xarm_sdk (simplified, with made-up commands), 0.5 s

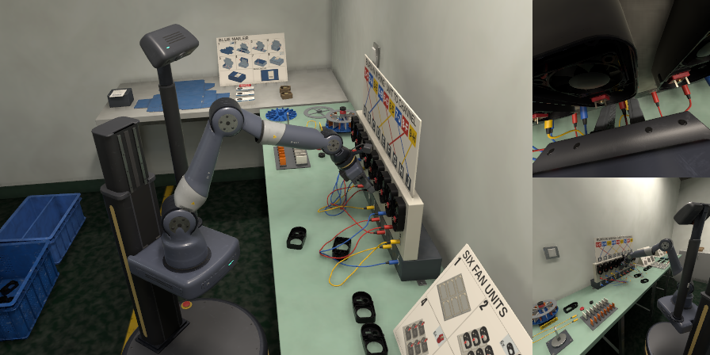R 532 424 122, 49 36 -79, 59 -81 0, 23. Base. Camera 1048 -874 956, -51 70 -49, 83 56 -6
arm.set_servo_cartesian([531.5, 424.0, 121.5, 179.8, -37.4, 36.5])
arm.set_gripper_position(176)
base.move(0.0, 0.0, 0.0)

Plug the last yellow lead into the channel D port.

arm.set_servo_cartesian([508.9, 407.6, 145.6, 179.8, -37.6, 36.4])
base.move(-0.1, -0.1, 0.0)
